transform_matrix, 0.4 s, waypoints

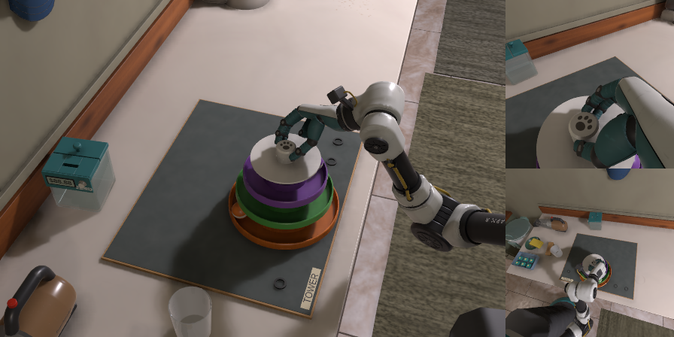R 559 -305 190, 43 47 -77, 74 -68 0, 34, tips 15 23 124, 24 72 125, 6 71 125, -10 43 56, -22 42 51. Base. Camera 307 547 1035, 25 -65 -72, -93 -36 0
matrix: 0.519 0.736 0.435 0.559 0.564 -0.677 0.474 -0.305 0.643 -0.001 -0.766 0.190; gripper: 0.034; thumb: 0.015 0.023 0.124; index: 0.024 0.072 0.125; middle: 0.006 0.071 0.125; ring: -0.010 0.043 0.056; little: -0.022 0.042 0.051
base: 0.000 0.000 0.000

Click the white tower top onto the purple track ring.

matrix: 0.519 0.736 0.435 0.558 0.564 -0.677 0.474 -0.305 0.643 -0.001 -0.766 0.166; gripper: 0.019; thumb: 0.021 0.065 0.106; index: 0.021 0.050 0.119; middle: 0.005 0.050 0.116; little: -0.021 0.041 0.051
